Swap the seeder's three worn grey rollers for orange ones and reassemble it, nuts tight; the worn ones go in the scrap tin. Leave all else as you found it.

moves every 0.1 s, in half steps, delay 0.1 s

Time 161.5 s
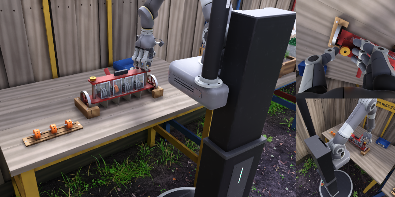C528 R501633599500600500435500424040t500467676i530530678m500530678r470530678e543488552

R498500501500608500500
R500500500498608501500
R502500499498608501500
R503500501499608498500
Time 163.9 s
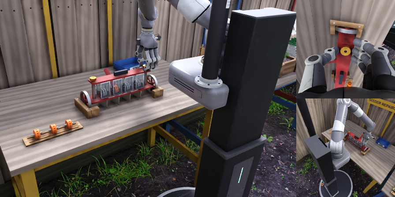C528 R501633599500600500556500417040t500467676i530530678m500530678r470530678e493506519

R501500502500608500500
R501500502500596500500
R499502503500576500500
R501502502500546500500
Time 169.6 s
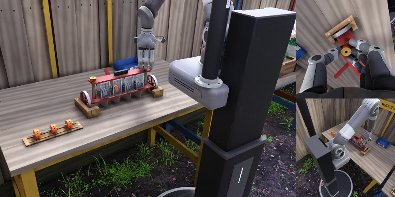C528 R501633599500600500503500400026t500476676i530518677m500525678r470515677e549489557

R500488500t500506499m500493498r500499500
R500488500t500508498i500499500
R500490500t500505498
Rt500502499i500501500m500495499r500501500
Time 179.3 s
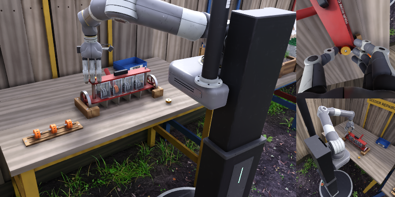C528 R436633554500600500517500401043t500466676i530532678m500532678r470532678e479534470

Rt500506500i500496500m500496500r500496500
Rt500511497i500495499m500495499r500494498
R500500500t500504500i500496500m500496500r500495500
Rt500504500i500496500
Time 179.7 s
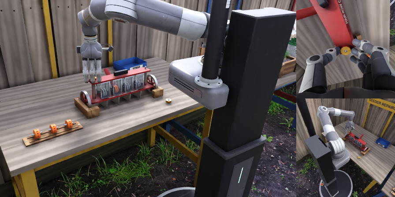C528 R436633554500600500517500401030t500474675i530527677m500527677r470527677e479534470

Rt500497501i500497501m500497501r500497501
Ri500496500m500501500r500496500
Rt500504499i500499499m500498499r500497499
Rt500518494i500493497m500491497r500492497
Rt500529488i500488495m500485495r500487495
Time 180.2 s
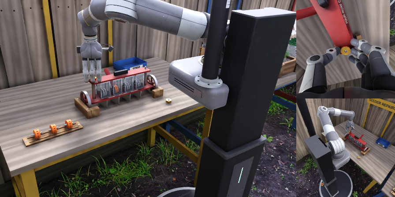C528 R436633554500600500517500401029t500473675i530522678m500525678r470522678e479534470

Rt500528487i500487496m500484495r500487495
Rt500525489i500492498m500482494r500492497
R500498496500490500500t500519492i500497500m500480494r500498500
R500498496500464500500t500515494i500502501m500484496r500502501
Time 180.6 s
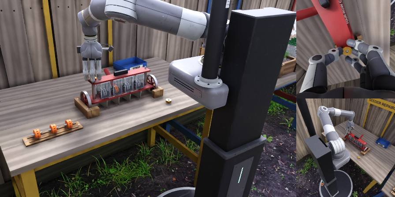C528 R436634554500600500517500401023t500481674i530510673m500527678r470508673e479534470

R498498497500436500500t500511496i500504502m500485497r500504502
R498498497501412502500t500509497i500505502m500487497r500505502
R501500497501396502500t500507498i500505502m500488497r500505502
R501500497500392500500t500506498m500489497
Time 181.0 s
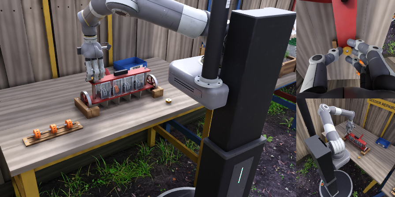C528 R436633554500600500558500418024t500480674i530513675m500527678r470511675e481528474

R500500500500392500500t500505498i500503501m500489498r500503501
R500500500501390502500t500505498
R502500499501390502500t500504499i500502501r500502501e515460531
R500500500503392501500t500505499m500488497r500500501
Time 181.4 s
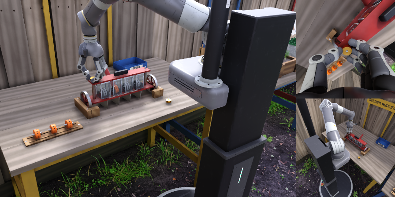C528 R436633553500600499599500488025t500479675i530517676m500527678r470515676e484517481

R501500502502392499500t500506498
R501500502500392500500m500491498
R501500502498392501500t500505499r500501500
R501500502500392500500t500504499i500501500m500492498
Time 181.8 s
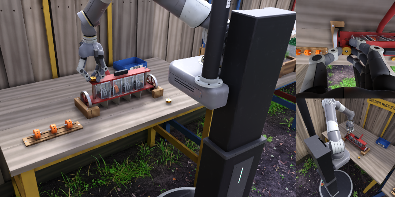C528 R436633553500600500576500565025t500478675i530518677m500526679r470515677e488509489

R502502503501390502500
R500502504500390500500t500504499m500493498r500501500e516478541
R500500504500392500500m500492498
R500502504500392500500t500505498
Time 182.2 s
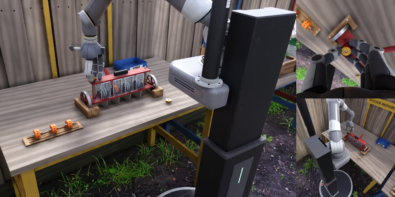C528 R436633553500600500503500600025t500476676i530518677m500525679r470517677e492503499

R502502503500392500500t500506498
R502502503500392500500t500507498
R500502504500392500500t500509497i500499500m500492498r500499500
R501502506500392500500t500510497e514494538
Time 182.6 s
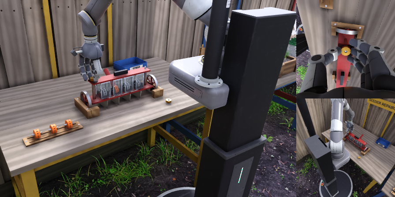C528 R436633553500600500429500570025t500476676i530519677m500524678r470517677e496499508

R501502506500392500500
R498502505500392500500
R499502507500392500500t500509498
R498502505500392500500t500508498
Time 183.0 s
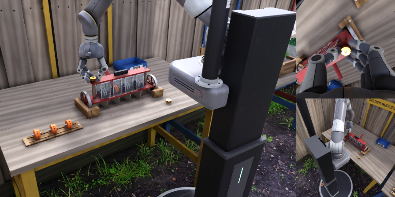C528 R437633553500600500400500495025t500476676i530518677m500524678r470516677e500497517

R498502504500392500500t500507498m500493498
R496502505500392500500t500506498i500501500r500501500
R496502505500390500500t500505498m500494498e512504534
R496502505500390500500
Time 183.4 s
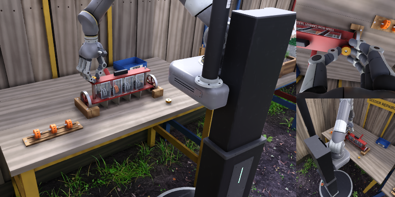C528 R437633553500600500436500423025t500476676i530518677m500525679r470516677e503497526

R497502502500392500500m500492497
R498502501500392500500t500506498m500491497
R498502501500400500500t500507498i500499500m500490497r500499500
R498502501500416500500t500508498m500489497r500498500
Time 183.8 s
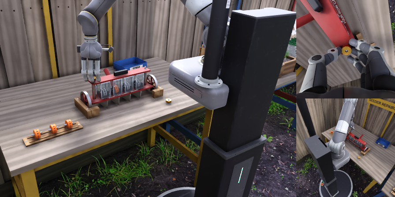C528 R436633553500600500514500401026t500477676i530519677m500526678r470517677e507498533

R499502503500440500500e504504516
R499502503500470500500t500507498m500490498r500499500
Rt500504499m500491498r500501500
Rt500503499i500501500m500491498
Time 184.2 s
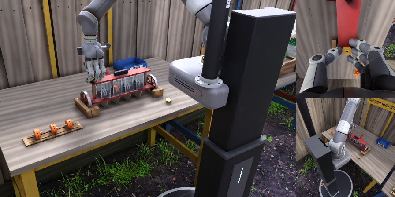C528 R436633553499600500558500418025t500478675i530518677m500527679r470515677e508498537

Rt500502500i500502501m500492498r500502501
Rt500501499i500501500m500495498r500501500
Rt500501500i500499500m500499500r500499500
Rt500499500i500500499m500501500r500500499
Rt500498500i500502500m500502500r500502500
Rt500496500i500504500m500503500r500504500
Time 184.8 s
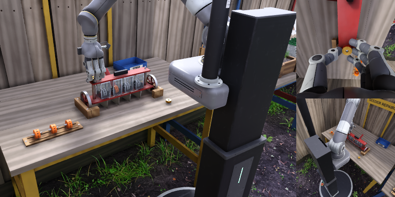C528 R436633554499600500558500418028t500477676i530518677m500529679r470516677e508498537

Rt500493500i500507501m500505500r500509501
R502500499t500492500i500509501m500506500r500511501
Ri500508501m500502499r500509501
Rt500496500m500498499
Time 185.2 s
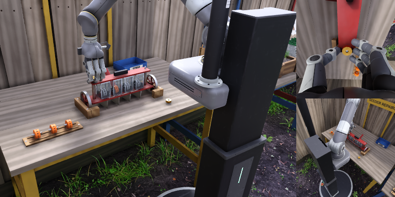C528 R436634554500600500557500418041t500470676i530526678m500534679r470526678e508499537

Rm500496499r500503500
R500500500500510500500
R502500499500536500500i500501500
R502500499500564500500
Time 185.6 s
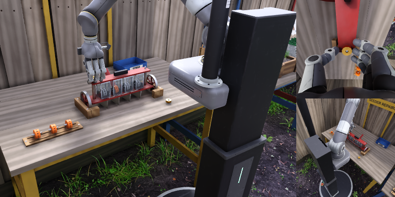C528 R436634554500600500551500414040t500468676i530530678m500531678r470530678e508498537

R501500497500588500500
R501500497500602500500
R502500499500608500500
R500500500498610501500e483498461
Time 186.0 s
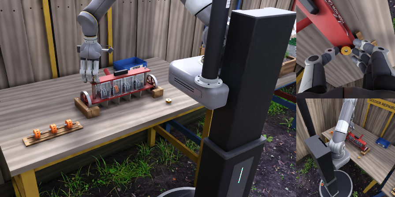C528 R436634553500600500485500401040t500468676i530530678m500531678r470530678e506497532

R500500500498608501500
R500498500500608500500
R501498502499608498500
R500500500499608498500
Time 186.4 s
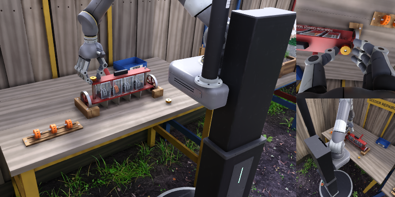C528 R436633553499600500417499444040t500468676i530530678m500531678r470530678e502497523

R500500500500608500500
R500500500500608500500
R503500501500608500500e482508455
R501500502500608500500
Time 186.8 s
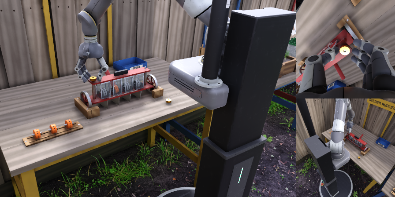C528 R436633553500600500403500524040t500468676i530530678m500531678r470530678e499498516

R499500498500608500500
R500500500500608500500
R501500502500608500500
R500500500500608500500
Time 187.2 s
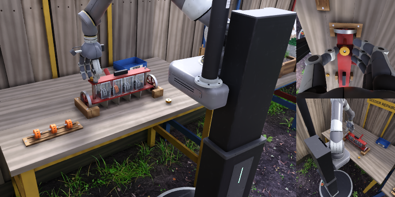C528 R436634554500600500452500588040t500468676i530530678m500531678r470530678e495500507

R499500498500608500500e481520454
R502500499500608500500
R500500500500608500500
R503500501500608500500
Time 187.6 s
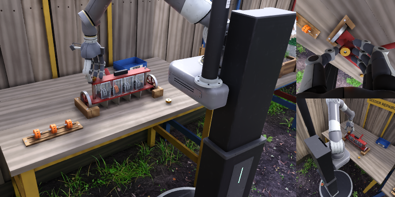C528 R436633553500600500532500595040t500468676i530530678m500531678r470530678e491504497

R500500500500608500500
R500500500500608500500e481536454
R500502500500608500500
R502502499500608500500
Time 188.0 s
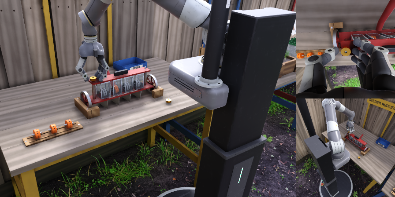C528 R436633553500600500592500540040t500468676i530530678m500531678r470530678e487511488

R503500501500608500500
R501500502500608500500
R500500500499608498500
R500500500499608498500e484552463
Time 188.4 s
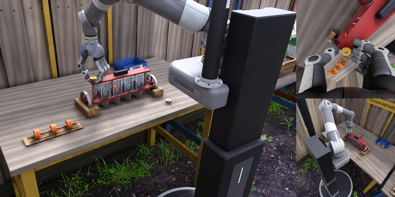C528 R436633553500600500591500460040t500468676i530530678m500531678r470530678e483519479

R500500500500608500500
R498500501500602500500
R499502503500584500500
R500502504500560500500
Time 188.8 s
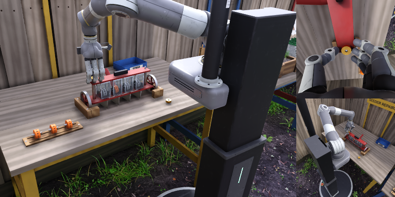C528 R436633553500600500536500407040t500468676i530530678m500531678r470530678e480530472

R501500502500528500500
hold
R502500499500500500500
hold
hold
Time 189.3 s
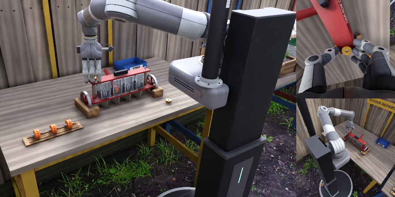C528 R436633554500600500517500401040t500468676i530530678m500531678r470530678e479534470

Rt500505500i500495500m500494500r500494500
Rm500490500r500490500
Rt500505500i500495500m500496500r500495500
Rt500505500i500495500m500501500r500495500
Rt500505500i500495500
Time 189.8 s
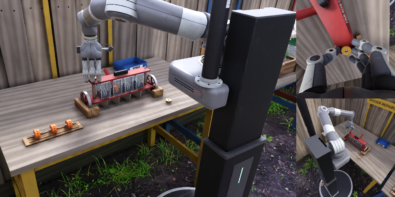C528 R436633553500600500517500401032t500472676i530525678m500527679r470523678e479534470

Rt500502500i500499500m500497500r500499500
Rt500508497i500497499m500492498r500496499
Rt500515493i500494497m500487496r500492497
R500500500500490500500t500517493i500493497m500487496r500492497
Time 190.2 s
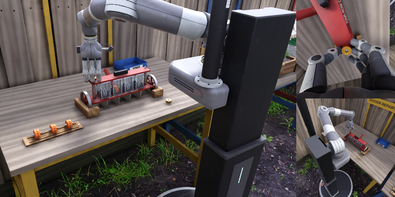C528 R436633554500600500517500401028t500477675i530521677m500527678r470520678e479534470

R500500500500464500500t500517494i500493498m500486497r500493498
R501498497500436500500t500516494m500484496
R502498496500412500500
R502498496500398500500t500513495e513454523
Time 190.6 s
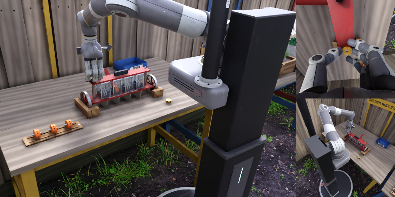C528 R436634554500600500550500413025t500479674i530514675m500528679r470512675e480530472

R504498495501392502500t500511496i500501500m500485496r500501500
R504498495501390502500t500510497i500502501m500486497r500502501
R505500497500390500500t500509497
R503500498500390500500t500508497i500502501m500488497r500502501
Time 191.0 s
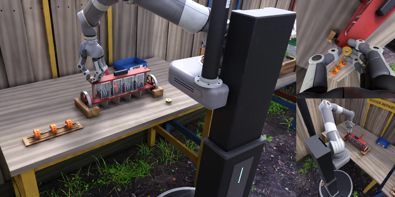C528 R436633553500600500597500477026t500478675i530514675m500527679r470513675e483520478

R502500499501390502500i500502501m500489498r500502501e517462534
R503500501501390502500t500506498i500502501m500490498r500502501
R503500501500392500500i500502501
R503500501500392500500t500505498m500490497r500502500
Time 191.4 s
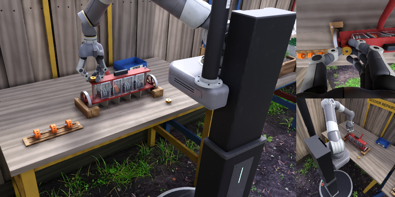C528 R436633552500600500582500557026t500478675i530516676m500527679r470515676e487511486

R503500501501390502500t500504499i500502501
R503500501501390502500i500502500r500502500
R503498501500392500500t500505499i500501500r500501501
R502500499500392500500t500506498
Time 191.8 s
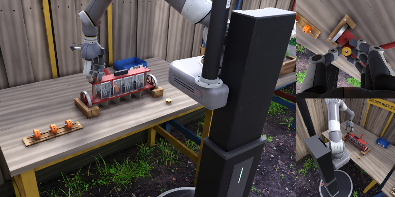C528 R436633552499600500514500599026t500477675i530518677m500526679r470516677e491504496

R501500502500392500500t500507498i500499500r500499500e514484538
R501500502500392500500
R501500502500392500500
R501500502500392500500t500506498
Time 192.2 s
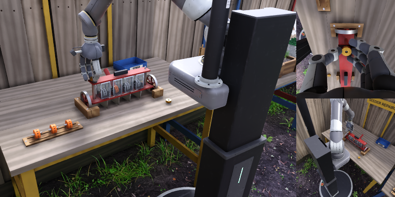C528 R437633552500600500436500577025t500477675i530518677m500526679r470516677e495500505

R499500503500392500500m500492498
R499500503500392500500
R499500503500392500500t500505498
R498500501500392500500e512496534
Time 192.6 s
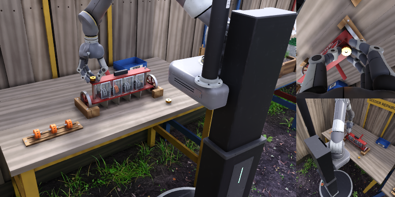C528 R437633553500600500400500505025t500477675i530518677m500525679r470516677e499497515

R497500502500390500500
R497500502500390500500t500507498
R498500501498392501500t500508498r500499500
R497500499498392501500t500509498
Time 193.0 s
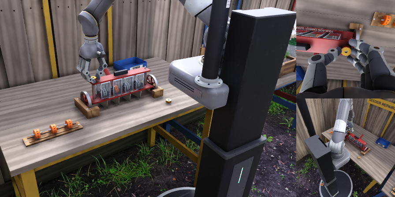C528 R437633553500600500429500430025t500476675i530518677m500525678r470516677e502497523

R497500499500392500500m500492498e513504532
R496500498500392500500t500507498
R496502498500392500500t500505498i500501500m500492498r500501500
R496502498500398500500t500504498m500493498
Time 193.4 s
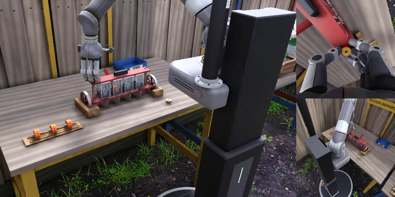C528 R437633553500600500504500400025t500477676i530518677m500525679r470515677e506497531

R498502497500416500500t500503499i500502500m500494498r500502500
R498502497500440500500t500504499
R499502498500470500500t500506498i500500501m500493498
Rt500508498i500498500m500492498r500499500
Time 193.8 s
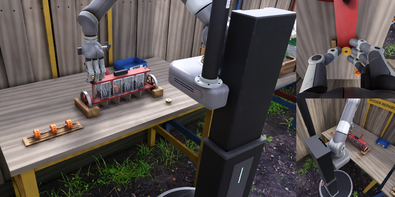C528 R436633553500600500556501417026t500476676i530519677m500525679r470517677e508498537

Rr500498500
hold
Rt500505499m500495499r500499500
R501500497t500501500i500501500m500499500r500501500
Rt500498500i500502500m500501500r500503500
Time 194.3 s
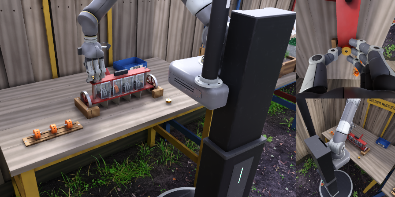C528 R436633553500600500557501418026t500477676i530518677m500526679r470515677e509498537

Rt500497499i500504500m500502499r500504500
Rt500496499i500505500m500504499r500505500
Rt500494500i500508501m500506500r500509501
Rt500493500i500509501m500504500r500510501
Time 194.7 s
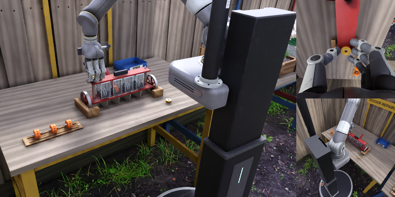C528 R436633553500600500557500418032t500473675i530522677m500529678r470520677e508498537

Rm500501500r500508501
Rt500497500r500505500
Ri500502500r500503500
R500500500500510500500
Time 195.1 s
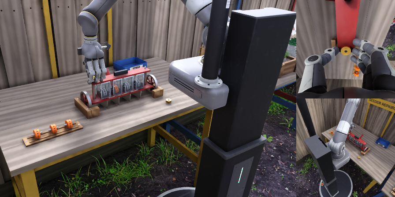C528 R436633553500600500557500418040t500467676i530529678m500531678r470529678e508498537

R500500500500536500500
R502500499500564500500e489494476
R501500497498588501500
R501500497498602501500
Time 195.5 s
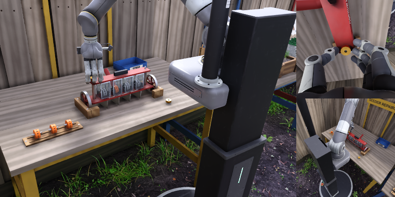C528 R436633553500600500525500403040t500467676i530530678m500531678r470530678e507498535

R502500499499608498500
R500500500499610498500e483498457
R500500500500608500500
R500498500500608500500
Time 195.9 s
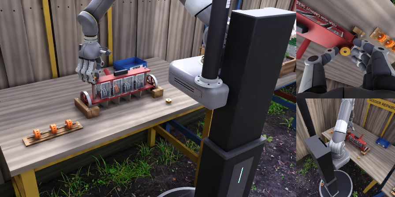C528 R436634553500600499446499416040t500467676i530530678m500531678r470530678e504497527

R501498502500608500500
R501500502500608500500
R500500500500608500500
R500500500500608500500e480506456
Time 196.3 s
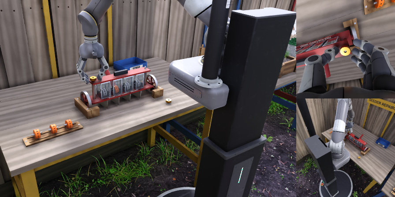C528 R436633553499600500402499483040t500467676i530530678m500531678r470530678e501497519

R502500499499608498500
R502500499499608498500
R500500500500608500500
R500500500500608500500
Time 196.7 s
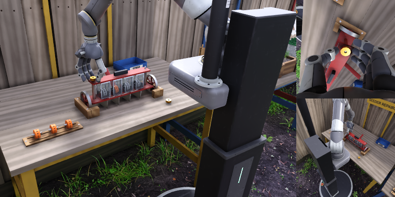C528 R436633553500600500421500561040t500467676i530530678m500531678r470530678e497499510

R500500500500608500500
R500500500500608500500e481518454
R500500500500608500500
R502500499500608500500
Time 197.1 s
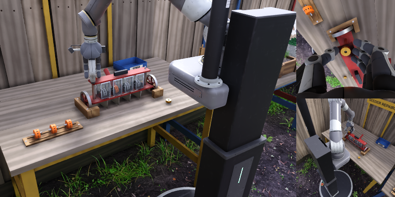C528 R436633553500600499492500600040t500467676i530530678m500531678r470530678e493502501

R501500502500608500500
R503500501500608500500
R500500500500608500500
R500500500500608500500e480538452
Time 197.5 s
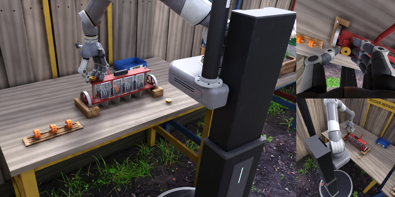C528 R436633553499600500568501573040t500467676i530530678m500531678r470530678e489506492

R500502500499608498500
R502502499499608498500
R502500499500608500500
R500500500500608500500
